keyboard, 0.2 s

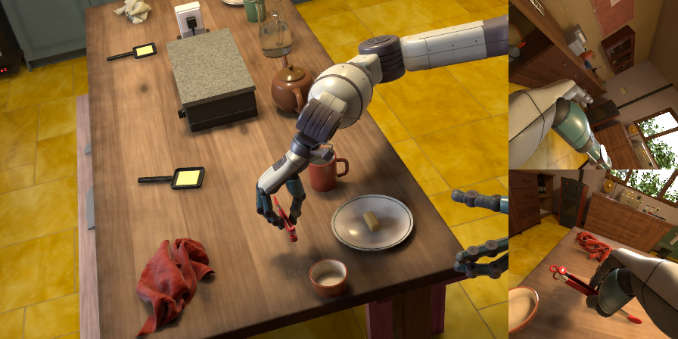R -90 1061 1142, 3 98 -21, -99 0 -11, 8, tips 21 41 152, 30 69 153, 6 71 153. L 241 840 835, -99 -1 17, 17 -13 98, 119, tips 21 13 152, 30 -130 154, 6 -130 154. Camera 1153, -9 62 78, 99 15 0

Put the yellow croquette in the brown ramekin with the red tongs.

R> d1 r20 k8 e1 l2 x8
